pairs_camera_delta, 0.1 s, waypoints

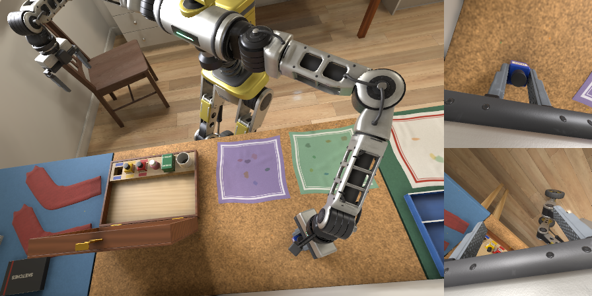R -533 -263 840, 16 47 87, 40 -84 38, 110. L 232 274 675, -9 54 84, -32 -81 49, 31. Base. Camera 793, -16 -47 -87

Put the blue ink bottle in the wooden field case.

R: position x=+0 y=+0 z=+0 | L: position x=+0 y=-31 z=-44 rotation rx=+0.0 ry=-0.1 rz=+0.7 grip=-9 | base forward=+1 left=+0 turn_left=+0.0
